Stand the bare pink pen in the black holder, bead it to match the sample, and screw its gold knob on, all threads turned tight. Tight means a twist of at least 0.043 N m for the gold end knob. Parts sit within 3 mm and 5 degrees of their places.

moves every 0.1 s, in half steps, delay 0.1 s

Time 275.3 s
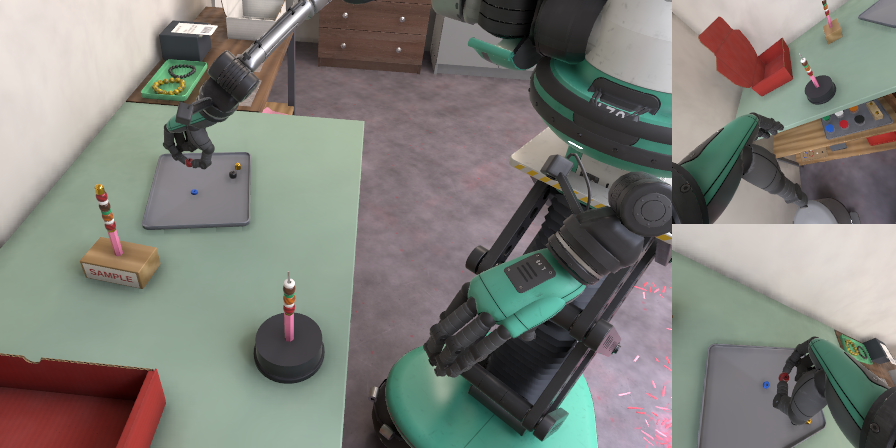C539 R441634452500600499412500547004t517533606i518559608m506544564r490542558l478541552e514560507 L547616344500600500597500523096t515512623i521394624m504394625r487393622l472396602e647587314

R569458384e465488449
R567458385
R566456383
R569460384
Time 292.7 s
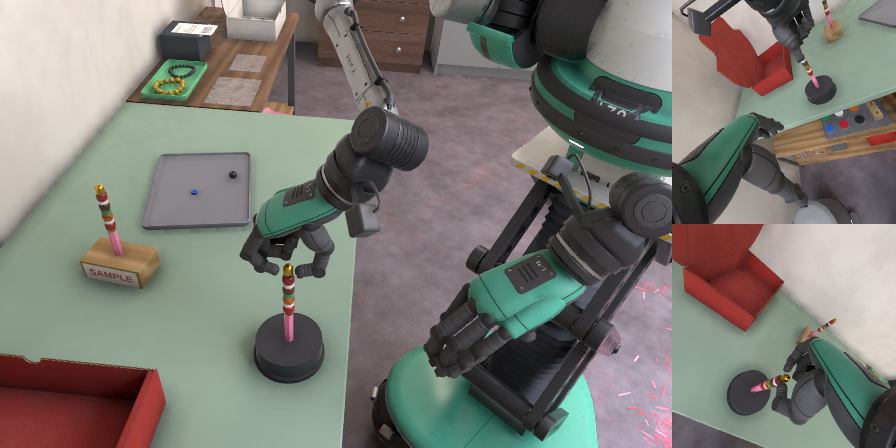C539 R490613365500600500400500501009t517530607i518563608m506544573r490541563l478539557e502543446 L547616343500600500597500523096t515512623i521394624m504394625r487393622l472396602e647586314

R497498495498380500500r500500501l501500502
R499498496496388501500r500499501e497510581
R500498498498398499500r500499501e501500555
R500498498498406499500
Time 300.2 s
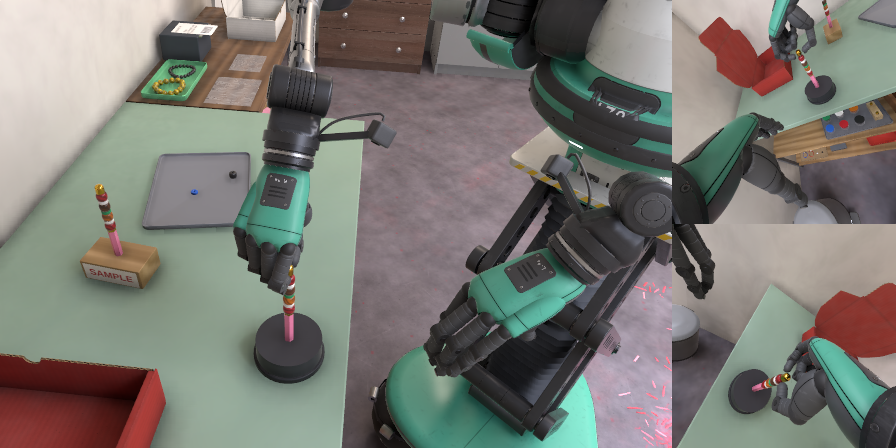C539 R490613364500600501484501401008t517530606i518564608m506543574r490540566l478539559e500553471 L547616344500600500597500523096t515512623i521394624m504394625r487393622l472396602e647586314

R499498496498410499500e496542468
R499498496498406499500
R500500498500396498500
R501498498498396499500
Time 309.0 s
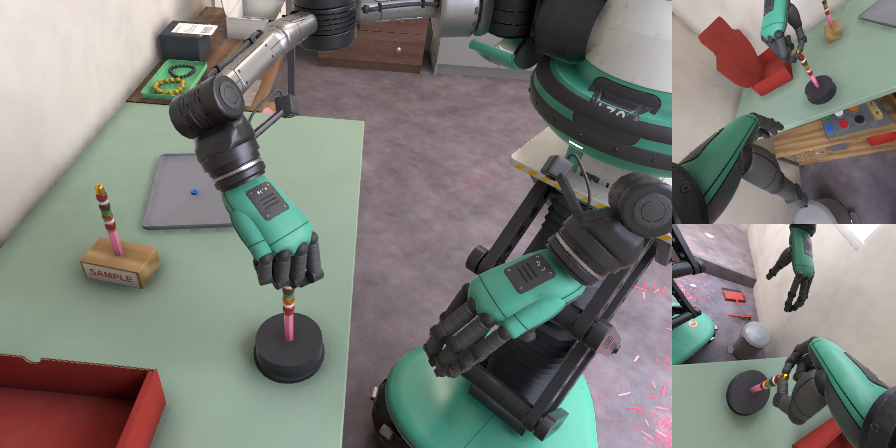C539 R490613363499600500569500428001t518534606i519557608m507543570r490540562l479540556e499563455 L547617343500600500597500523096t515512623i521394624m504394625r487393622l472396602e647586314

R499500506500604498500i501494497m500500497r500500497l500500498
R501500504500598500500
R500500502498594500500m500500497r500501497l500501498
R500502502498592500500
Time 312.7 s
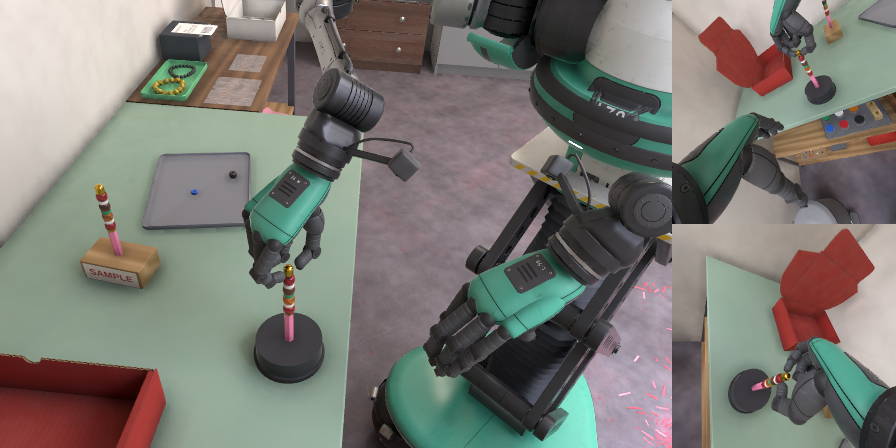C539 R491613365500600501436501423008t517530606i518564608m506544573r490540566l478540558e499555468 L547616344500600500597500523096t515512623i521394624m504394625r487393622l472396602e647586314

R498498499496408499500l500499501
R497498497498410499500
R497498497498408499500
R499498496498406499500
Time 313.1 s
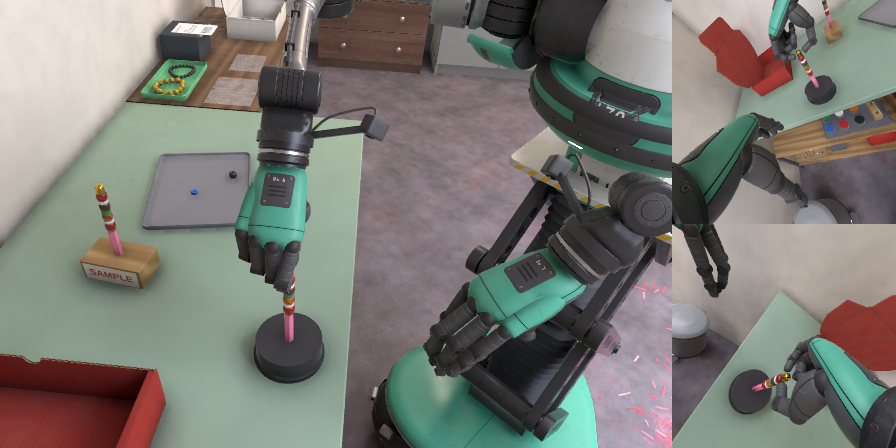C539 R490613365499600500496500400008t518530607i518564608m506543574r490540566l478539560e499557472 L547616344500600500597500523096t515512623i521394624m504394625r487393622l472396602e647586314

R500498498498400499500
R501498498500390500500
R501500498500408498500
R501500498500448498500
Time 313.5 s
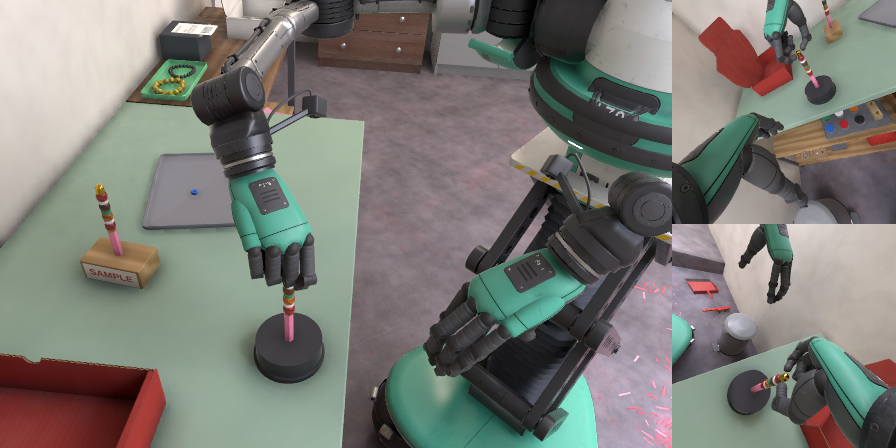C539 R490613364499600500561500420008t518530607i518564608m506543574r490540566l478539560e499562460 L547616344500600500597500523096t515512623i521394624m504394625r487393622l472396602e647586314

R500500500500484500500
hold
hold
Rt500503500i500497500
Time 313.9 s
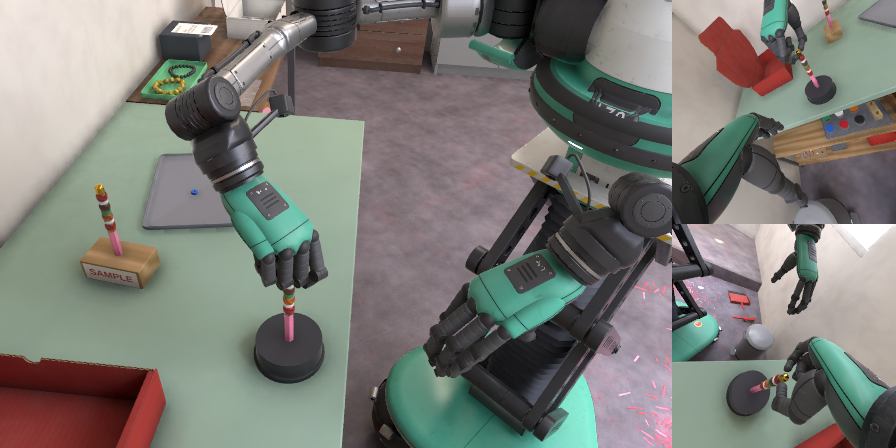C539 R490613364500600499577499436008t518530607i518564608m506543574r490540566l478539560e499563454 L547616344500600500597500523096t515512623i521394624m504394625r487393622l472396602e647586314

Rt500505500i501495500
hold
Ri501495500
Rt500499500i500497500
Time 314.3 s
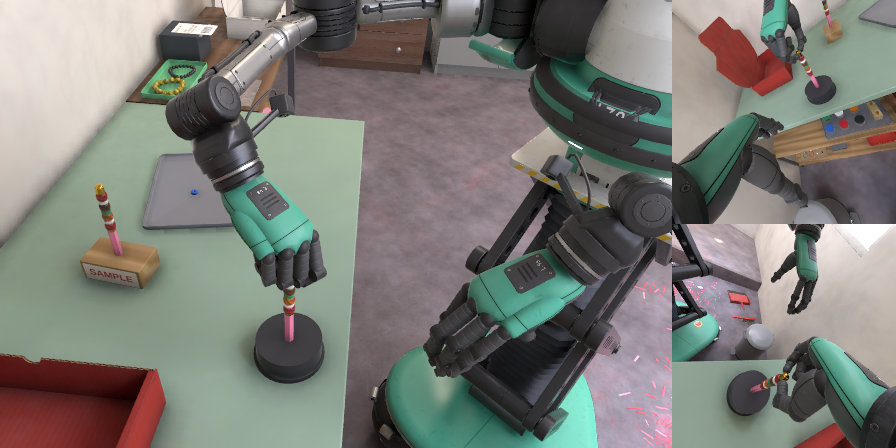C539 R490613364500600499577500436003t518534607i518560608m506543574r490540566l478539560e499563454 L547616343500600500597500523096t515512623i521394624m504394625r487393622l472396602e647586314

Rt500499499i500498499
Rt500502497i500497497m500500497r500500497l501501498
Rt501505497i501496497
R500498500500508500500m500500497r500500497l501501497
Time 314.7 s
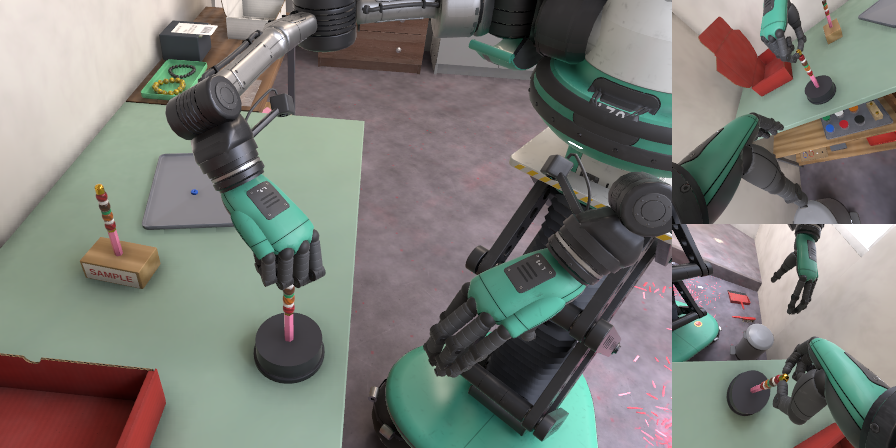C539 R490613364500600499577500436002t517533606i518558607m506543573r490540565l479539559e499563454 L547616344500600500597500523096t515512623i521394624m504394625r487393622l472396602e647586314

R499500502500546500500t501506498i501495499m500500497r500500497
R497500505500588502500m500500497l500500498
R498500507500606500500m500500497r500500497l500500498e500478586
R501498504498602500500i501494498m500500497l500500498
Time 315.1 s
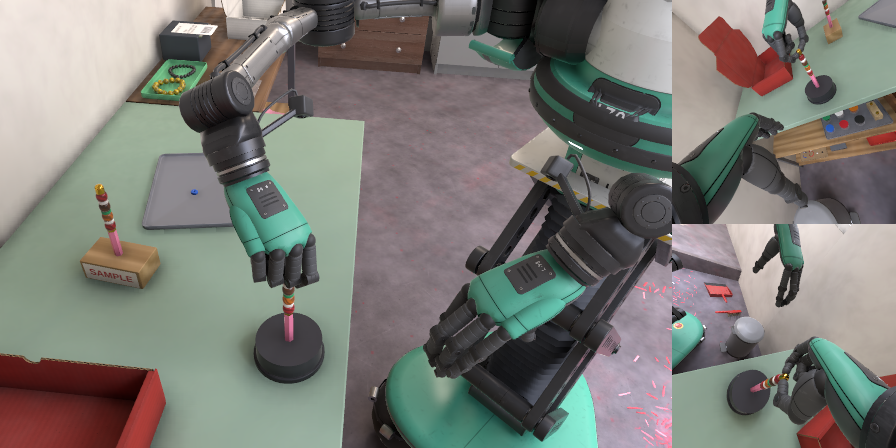C539 R490613364499600500547501412001t518535606i519557608m506544569r490540561l479540556e499561466 L547616343500600501597500523096t515512623i521394624m504394625r487393622l472396602e647586314

R503500503498596500500m500500497r500501497l500501498
R502502501498594500500
R500502502500594500500m500500497r500501497l500501498
R500502502500596500500
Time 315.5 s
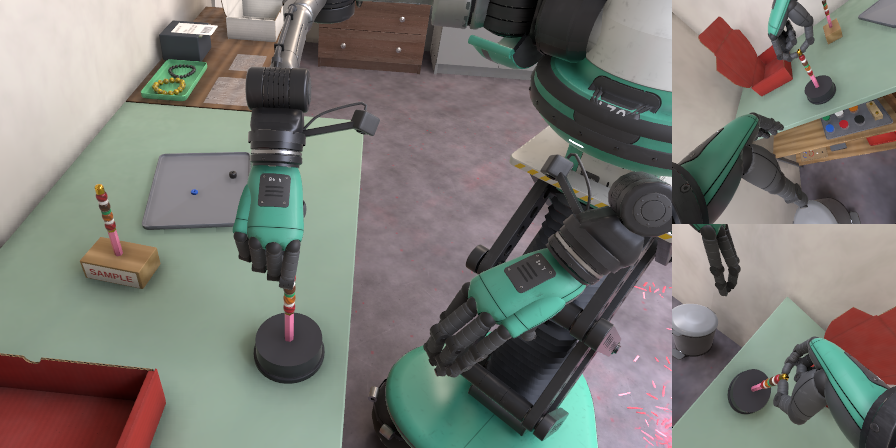C539 R490613365500600500490500400001t517534606i519557608m506544566r490541558l478541553e500558472 L547616344500600500597500523096t515512623i521394624m504394625r487393622l472396602e647586314

R502500501500600500500
R502500501500608502500i500495497m500501499r500501499l500501499
R502500501500614502500
R502500501502618501500e498500408
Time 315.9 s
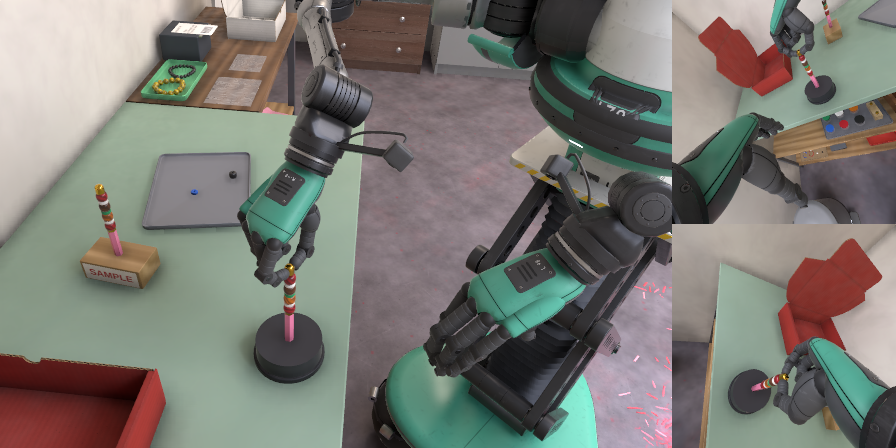C539 R490613365501600499422500437001t517535606i519557608m506544563r490542556l478542552e499558464 L547616344500600500597500523096t515512623i521394624m504394625r487393622l472396602e647586314

R502500500502620500500
R504500499502622501500e513504386
R506502499504620501500e522500388
R504500501504592501500e520490415
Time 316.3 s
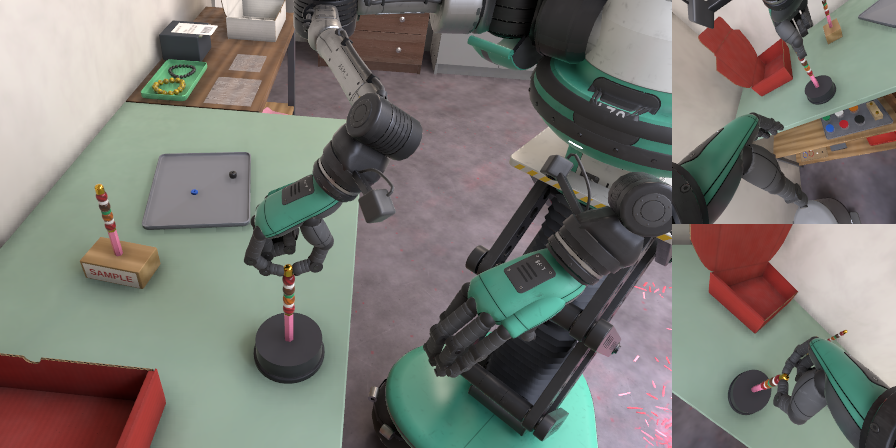C539 R491613365501600498400501504001t517535606i518557608m506545563r490542556l478542551e500558449 L547616344500600500597500523096t515512623i521394624m504394625r487393622l472396602e647586314

R502500501504546499500
R500500502502514500500
Rt501503499i501496499r499501500
Rt501502499i501498499m500500501r500500501l501499501
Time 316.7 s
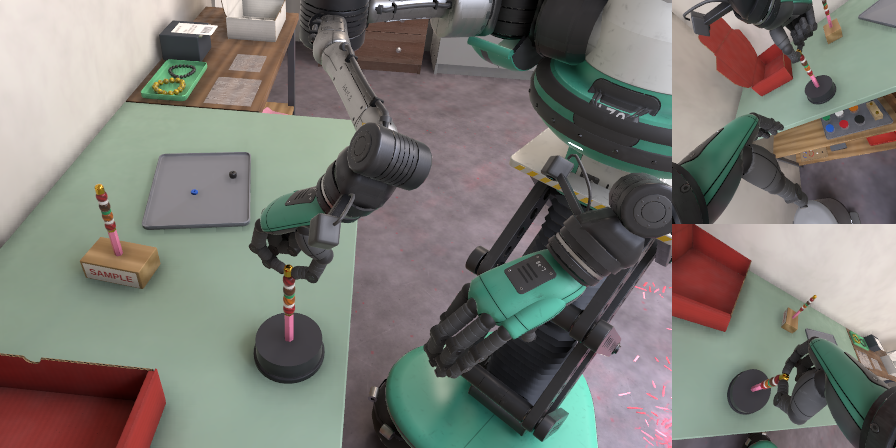C539 R491613365500600499410501544001t518535606i518557607m506545563r490542556l478542551e502557438 L547616343500600500597500523096t515512623i521394624m504394625r487393622l472396602e647587314

R502500500m500500502r500500502
Rt500502499i500498499r500500501
Rt500501500i500499500m500500499r500500499l500501500
Rt500499500i499500500
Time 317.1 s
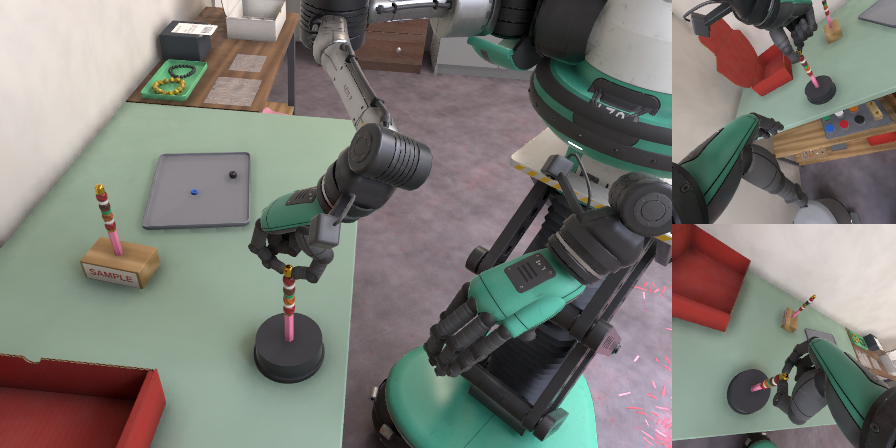C539 R491613365500600499410501544002t518534606i519558608m506545565r490542557l478541552e503557438 L547616344500600500597500523096t515512623i521394624m504394625r487393622l472396602e647587314

Rt500498500i500501500l499501499
Rt500498500i500502500
Rt500497501i500503500
Rt500497500i500503500
Rt500499500i499504500m500499504r500499502l500500501
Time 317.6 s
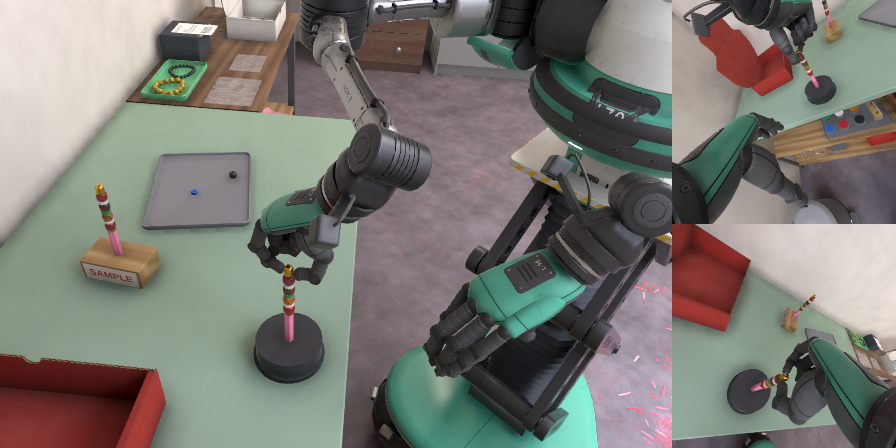C539 R491613365500600499410501544007t518531607i518561608m506545563r490542556l477543551e503557438 L547616344500600500597500523096t515512623i521394624m504394625r487393622l472396602e647587314

Rm500499507r500499506l501498503
Rm500499507r500499506l502497506
R500498500500490500500m500500506r500499503l501498504
R498500500500450500500m500500504r500500502
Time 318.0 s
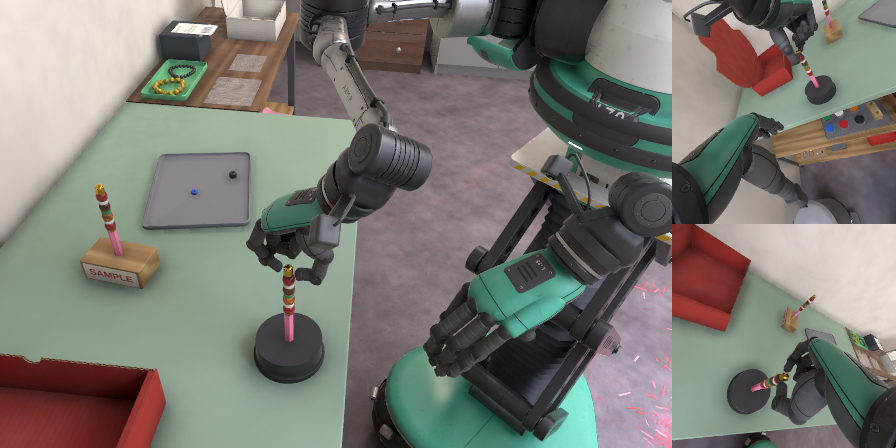C539 R491613365500600499410501544008t518530606i518564608m506543570r490541562l479540556e503557438 L547616344500600500597500523096t515512623i521394624m504394625r487393622l472396602e647587314

R498500500500408500500r500500502l500500502e481484575
R497498503500386500500m500500502
R499498502500380500500r500500502
R499498502498380500500r500500502l500500501e494498609
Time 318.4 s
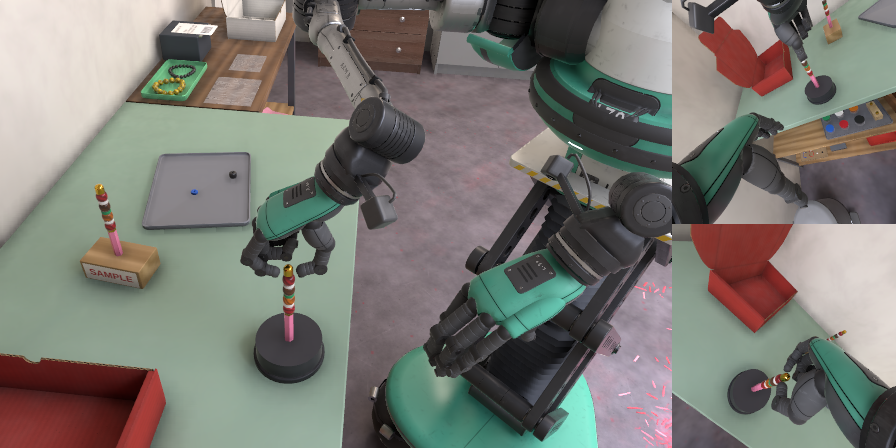C539 R491613365500600500401500484008t518530606i518564608m506543574r490541564l478540558e500555450 L547616344500600500597500523096t515512623i521394624m504394625r487393622l472396602e647587314

R500500500498380499500
R498498499498388499500
R498498499498394499500l501499501e505502554
R498498499498402499500
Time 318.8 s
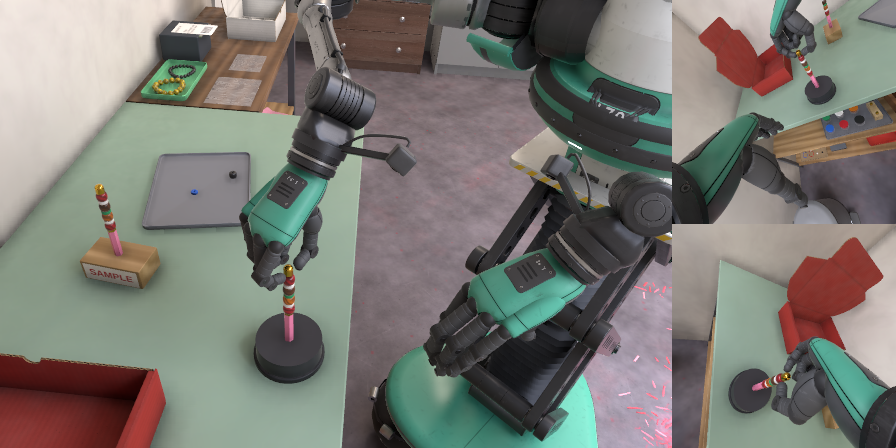C539 R491613365500600501443501418008t518530606i518564608m506543574r490541566l478540559e499555468 L547616344500600500597500523096t515512623i521394624m504394625r487393622l472396602e647587314

R498498499498408499500
R497498497498410499500
R499498496498408499500
R499498496498406499500
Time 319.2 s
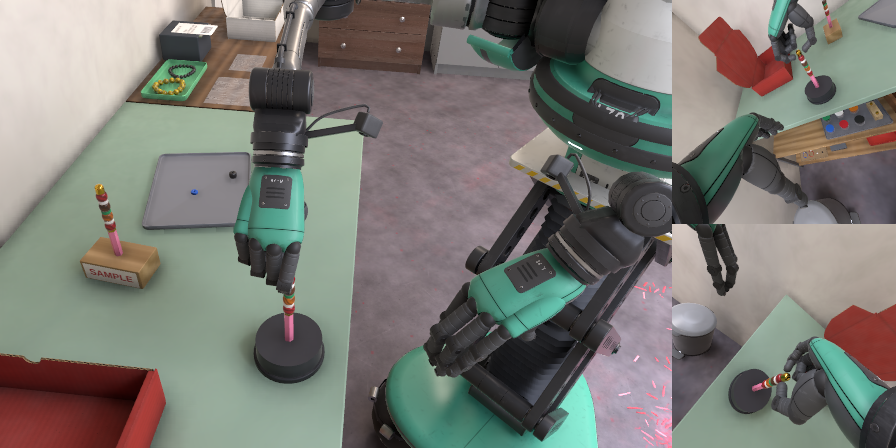C539 R490613364500600501504501400008t518530606i518564608m506543574r490541566l479539560e499557471 L547616344500600500597500523096t515512623i521394624m504394625r487393622l472396602e647587314

R500500498498398499500
R500500498498390499500
R503498497498408499500
R503498497500448500500
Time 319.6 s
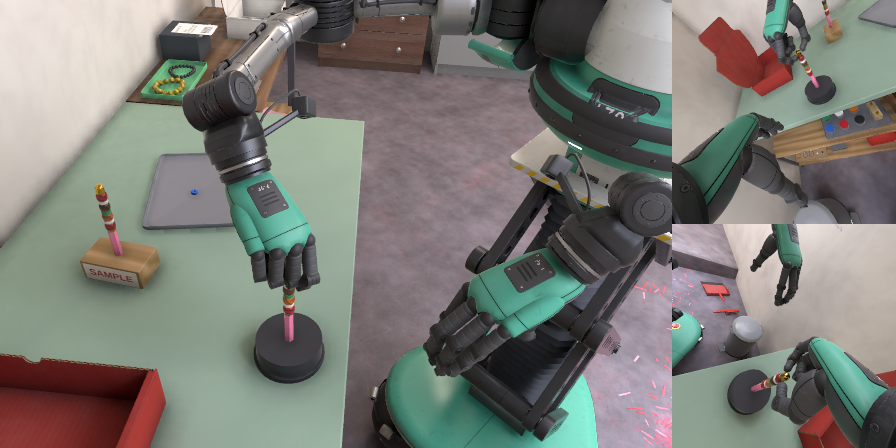C539 R490613364500600499568499427008t518530606i518564608m506543574r490541566l479539560e499562460 L547616344500600500597500523096t515512623i521394624m504394625r487393622l472396602e647587314

hold
hold
hold
Rt500503500i501497500
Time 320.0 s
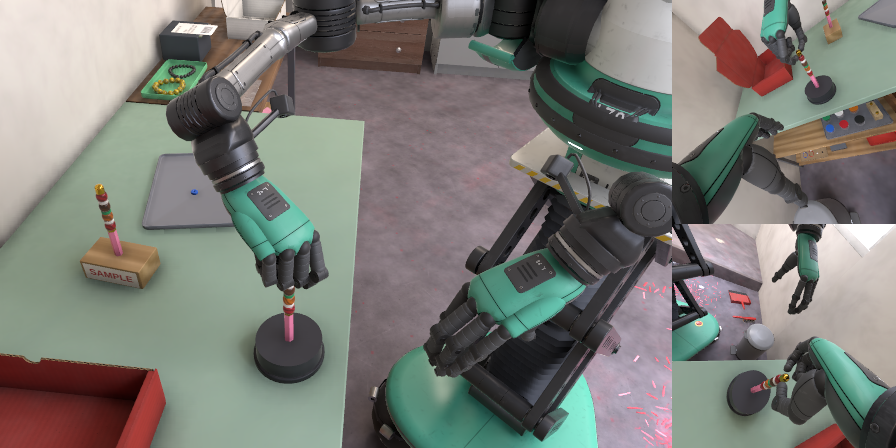C539 R490613364500600499577500437008t518530606i518564608m506543574r490541566l479539560e499563454 L547616344500600500597500523096t515512623i521394624m504394625r487393622l472396602e647587314

Rt500505500i501495500
Ri501495500
Ri500495500
Rt500499500
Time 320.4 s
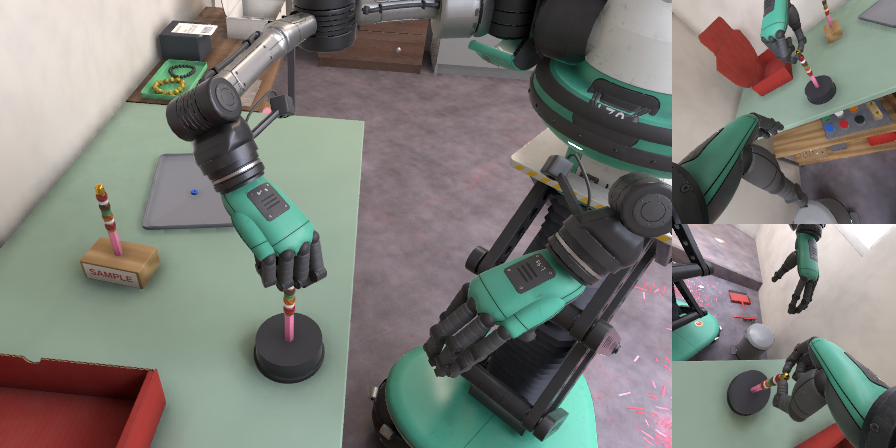C539 R490613364499600499577500436001t518535607i518559608m506543574r490541566l479539560e499563454 L547616344500600500597500523096t515512623i521394624m504394625r487393622l472396602e647587314

Rt500499499i500498498
Rt501502498i501497497m500500498r500500498l500500498
Rt501505497i501495497m500500497r500500497
R500500500500508500500i501496498m500500497l501500497
R499498502500546500500t500505498i501495498m500500497r500500497
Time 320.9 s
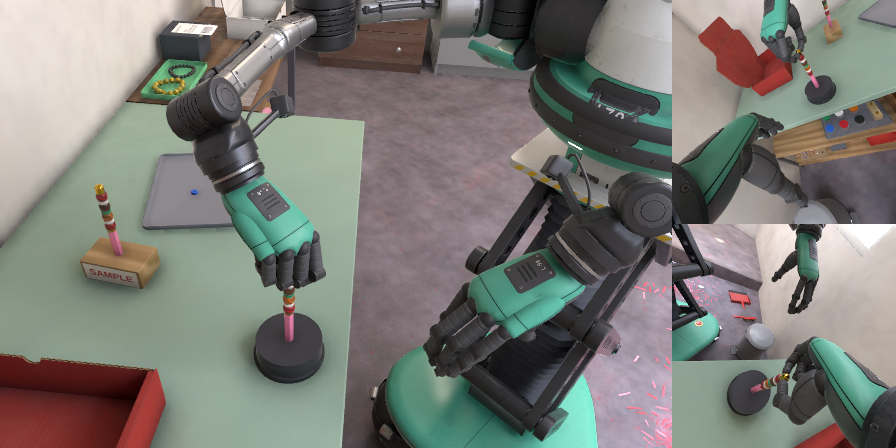C539 R490613364499600499577500436001t518534605i519558607m506543572r490541564l479539558e499563454 L547616344500600500597500523096t515512623i521394624m504394625r487393622l472396602e647587314

R495498503500588500500t500505498i501495498m500500497r500500497l501501497
R498498507500606500500m500500497
R499498506498602500500t501505498m500500497r500500497l500500498e503474573
R503500503498596500500m500500497l500500498
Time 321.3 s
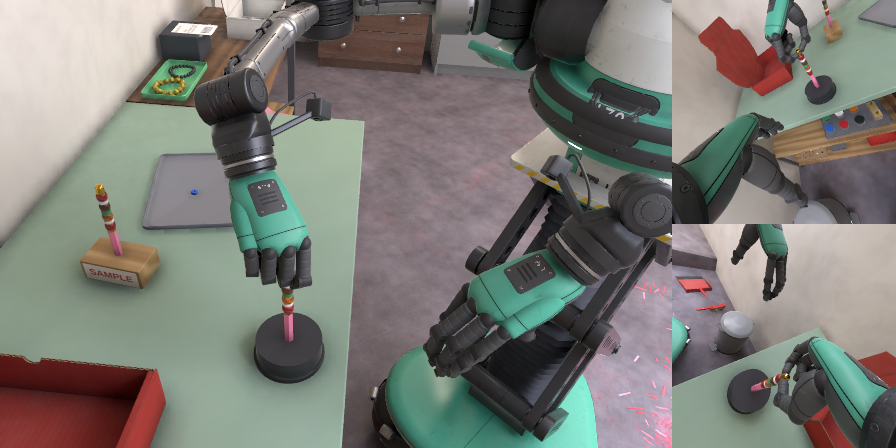C539 R490613364499600501539501408000t517535605i519557607m506543568r490540561l480540555e499562466 L547616344500600500597500523096t515512623i521394624m504394625r487393622l472396602e647587314

R502500501498594500500m500500497r499501497l500500498
R502500501500594500500
R500500502500596500500m500501498l500501499
R500500502500602500500
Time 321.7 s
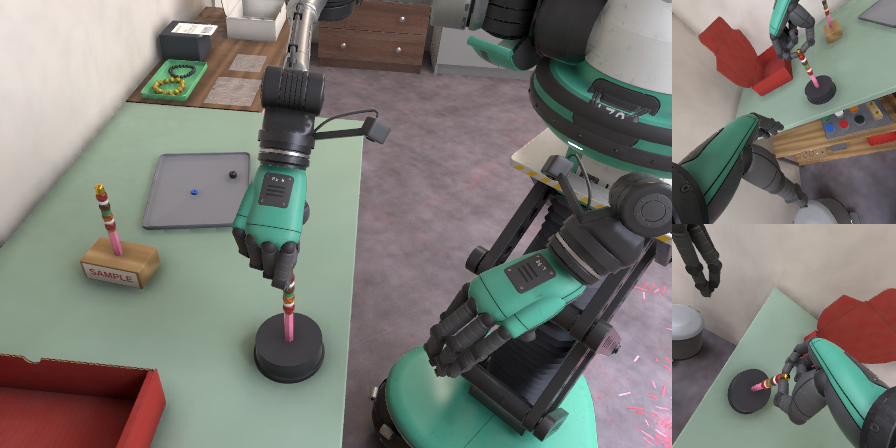C539 R490613365500600500475500403000t518535605i519557607m506543565r490541558l479540553e500557473 L547616343500600500597500523096t515512623i521394624m504394625r487393622l472396602e647587314

R502500500500608502500r500501499l500501499
R502500500500614502500
R502500500500618502500
R502500500502622501500m500501499r500501499l500501499e505502396
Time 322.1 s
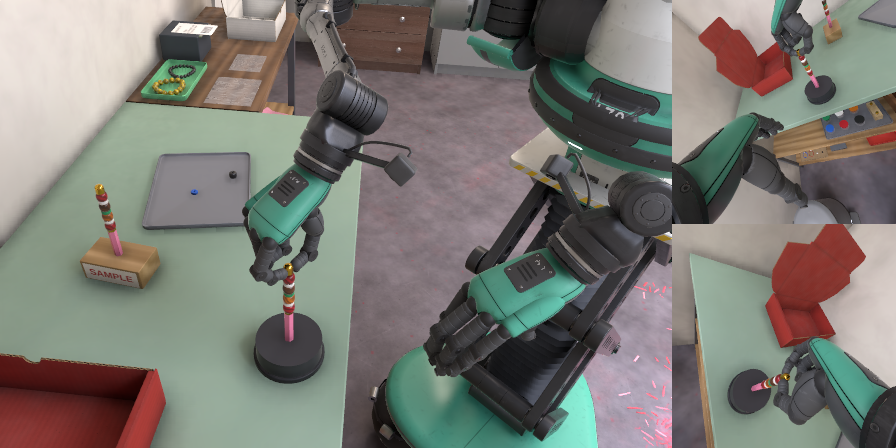C539 R490613365501600499417500445001t518535605i519557607m506544564r490542557l478541552e499558464 L547616344500600500597500523096t515512623i521394624m504394625r487393622l472396602e647587314

R504500499502622500500
R504500501504620499500e522498388
R506500501504592499500e520492415
R504498501504548501500
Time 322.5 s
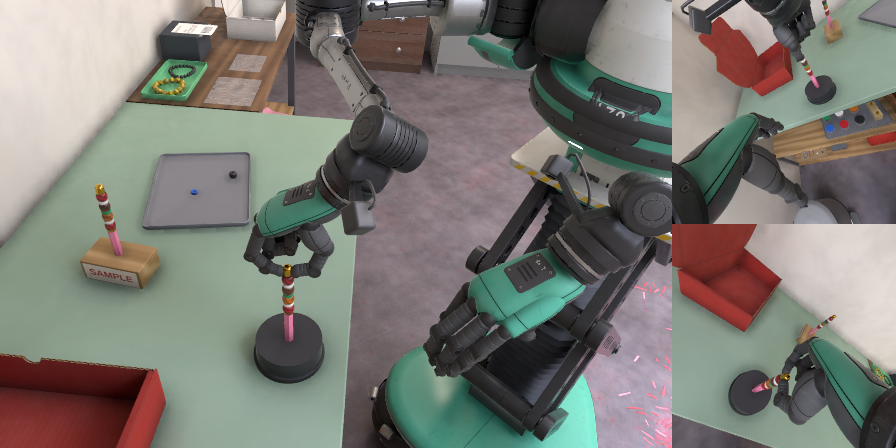C539 R491613365501600498406501533001t518535605i519557607m506545563r490543556l478542551e502558440 L547616344500600500597500523096t515512623i521394624m504394625r487393622l472396602e647587314

hold
Rt501503499i500496499
Rt501501500i500498500m500500501r500500501l501500501
Rm500499502r500500502l501499502
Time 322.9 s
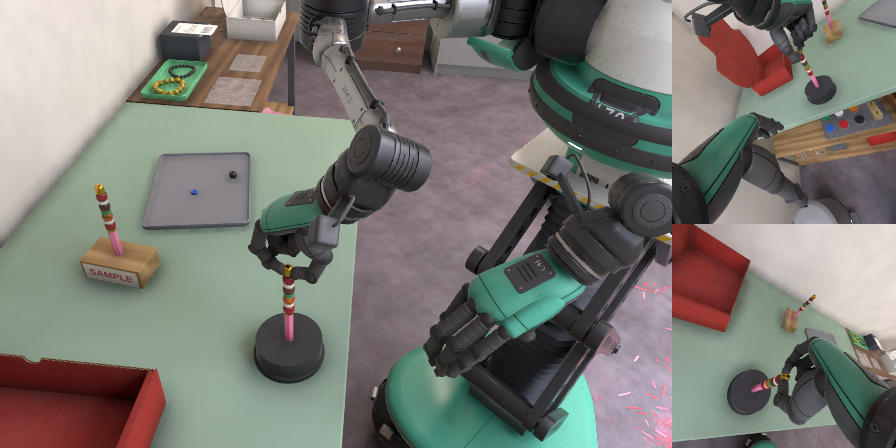C539 R491613365500600499410500544001t518535605i519557608m506545563r490543556l478542551e503558438 L547616344500600500597500523096t515512623i521394624m504394625r487393622l472396602e647587314

Rm500499503
Ri500499499m500500501r500499500l500500501
Rt500500499i500500499m500501498r500500498l500501499
Rt500499500i500501500
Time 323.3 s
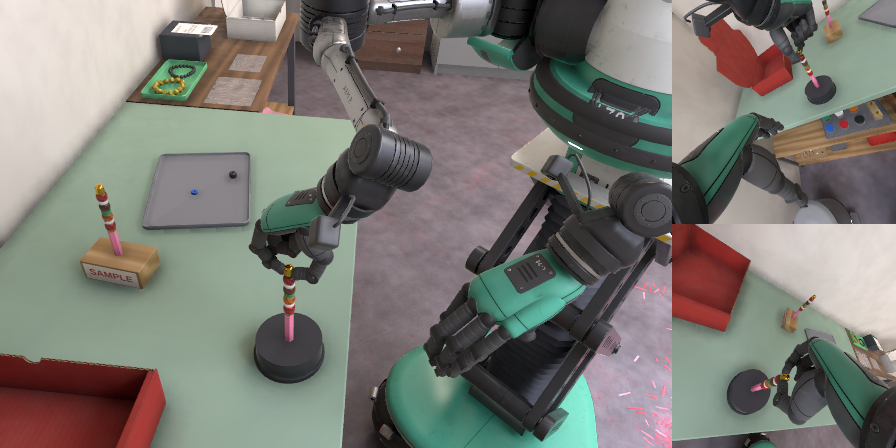C539 R491613365500600499410500544002t518534606i519558608m506545565r490542558l478541552e503557438 L547616343500600500597500523096t515512623i521394624m504394625r487393622l472396602e647587314

Rt500498500i500502500
Rt500497500i500502500
Rt500496500i499503500
Rt500498500i499504500m500499503r500499502l500499501
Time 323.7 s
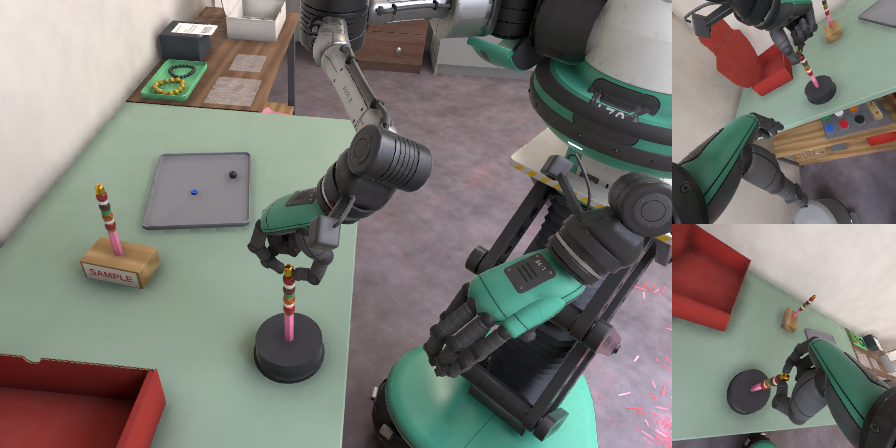C539 R491613365500600499410500544006t518531606i518560608m506545563r490542556l478542551e503558438 L547616344500600500597500523096t515512623i521394624m504394625r487393622l472396602e647587314

Rm500498507r500499504l501497503
R498498500500472500500m500498507l500499503
R498498500500428500500m500500506r500499506l500499505
R497498503500394500500m500500505l500499504e480482594
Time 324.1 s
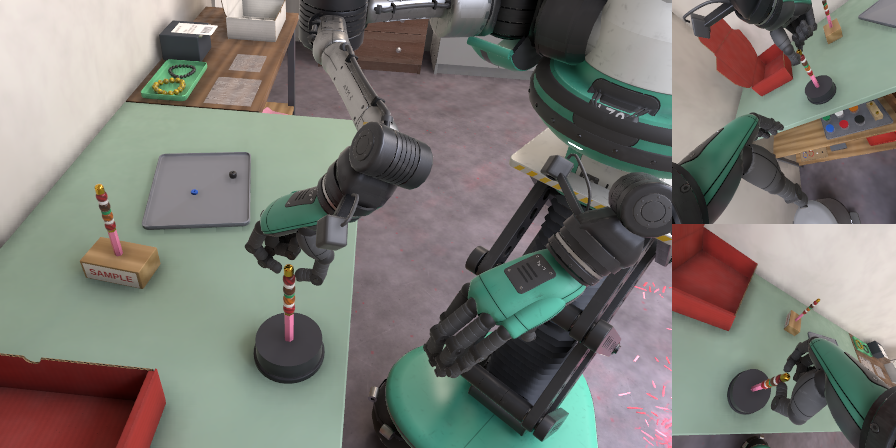C539 R491613365500600500403500524008t518530606i518564608m506543570r490541561l478540555e501557443 L547617343500600501597500523096t515512623i521394624m504394625r487393622l472396602e647587314

R499498502498382500500r500499505l501499504
R500498500498378499500m500500502r500500502
R500500498500378498500r500500502e497498604
R498498499498384500500l500500501
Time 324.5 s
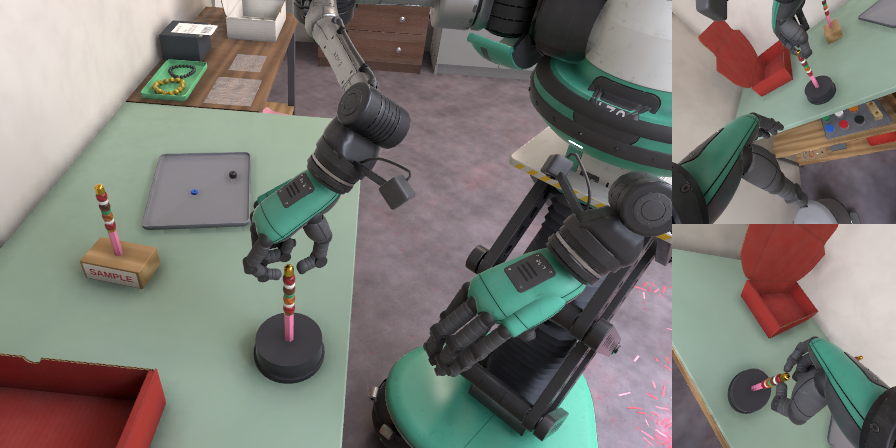C539 R491613365501600500411501454008t518530606i518564608m506543574r490540565l479539559e499555458 L547616344500600500597500523096t515512623i521394624m504394625r487393622l472396602e647586314

R498498499498392500500
R500498498498398499500e505494544
R498498499498404499500
R495496497498410499500
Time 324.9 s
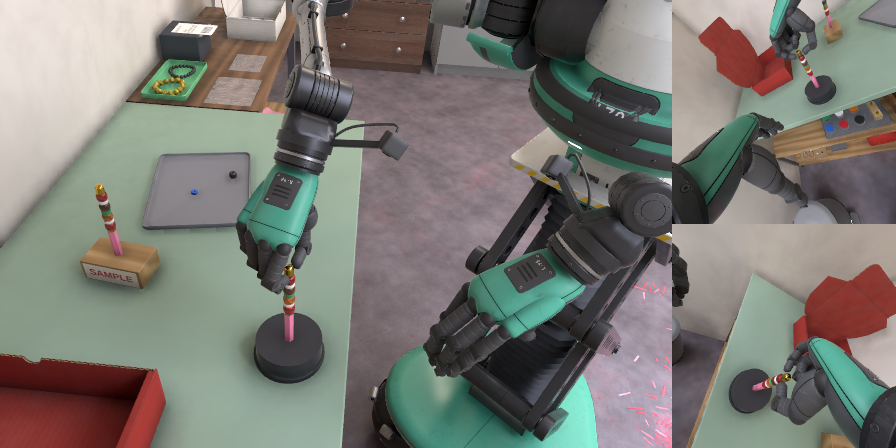C539 R491613365500600501466501406008t518530606i518564608m506543574r490540566l479539560e499555471 L547616344500600500597500523096t515512623i521394624m504394625r487393622l472396602e647587314

R497498497498410499500
R499498496498408499500e496534468
R500500498500404498500
R501500498500394498500
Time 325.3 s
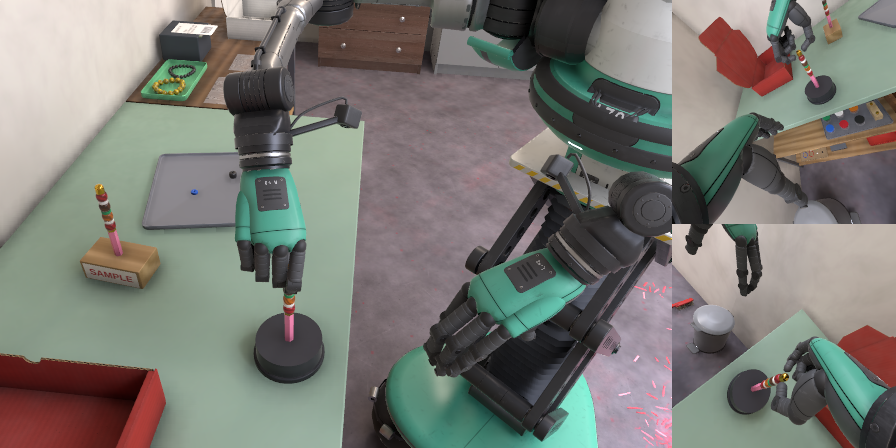C539 R490613364499600500536501407008t518530606i518564608m506543574r490540566l479539560e499560466 L547616344500600500597500523096t515512623i521394624m504394625r487393622l472396602e647587314

R501498496498392499500
R503498497498426499500
R502500500500468500500
hold
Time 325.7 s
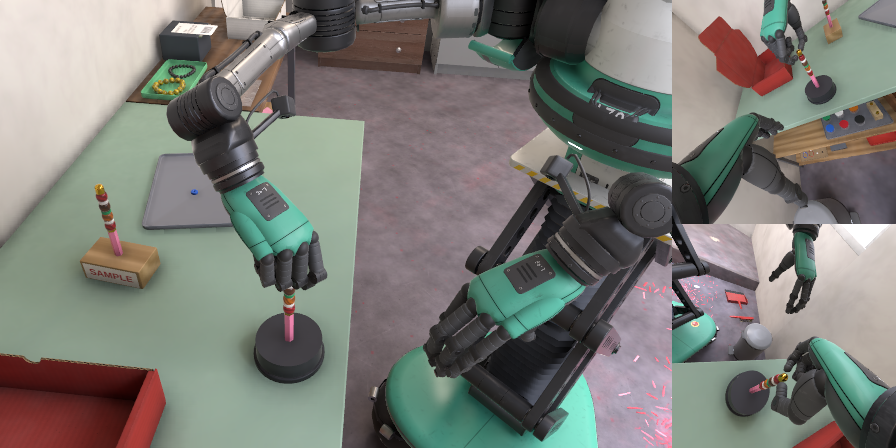C539 R490613363500600498577499436008t518530606i518564608m506543574r490540566l479539560e499563455 L547617343500600500597500523096t515512623i521394624m504394625r487393622l472396602e647587314

hold
R500498500
Rt500505501i501495500
hold
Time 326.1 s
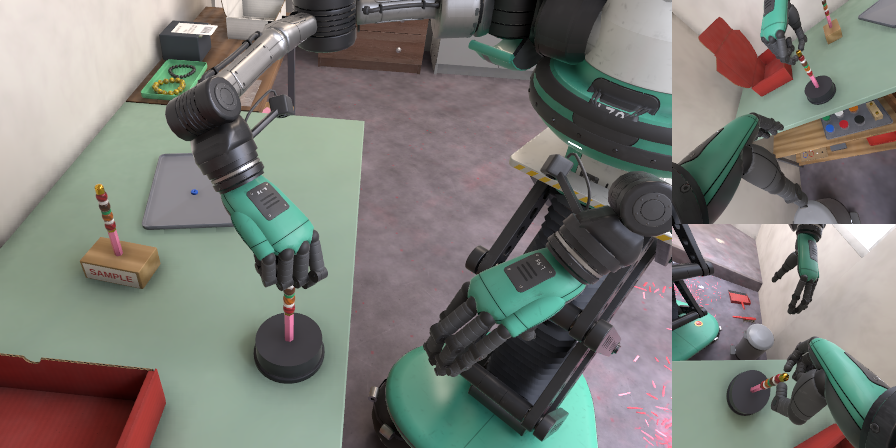C539 R490613364500600499577500437008t518530606i518564608m506543574r490540566l479539560e499563454 L547616344500600500597500523096t515512623i521394624m504394625r487393622l472396602e647587314

Ri501495500
Ri500495500
Rt500498499i500499499
Rt500500498i500497498m500500499r500500498l500500499
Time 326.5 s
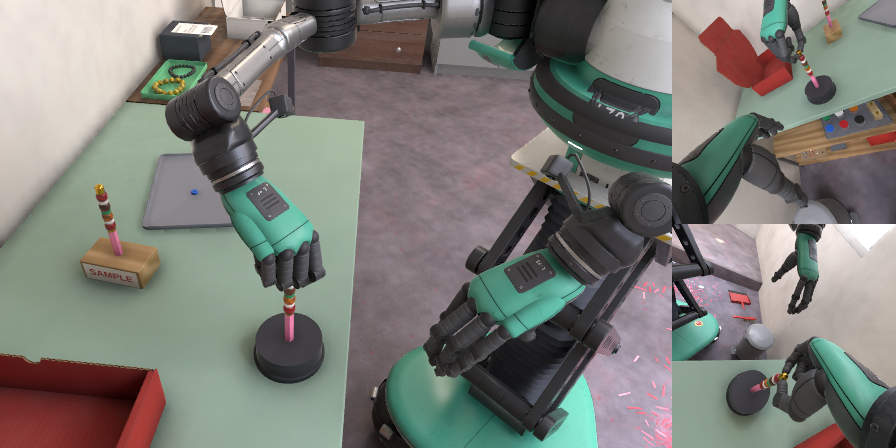C539 R490613364500600499577500437002t518534607i518558609m506543574r490540566l479539560e499563454 L547616344500600500597500523096t515512623i521394624m504394625r487393622l472396602e647587314

Rt500504497i501496497m500500497r500500497l501500497
hold
R500500502500526500500t500506498i501494498m500500497r500500497l501501497
R499500504500570500500m500500497r500500497l501500497
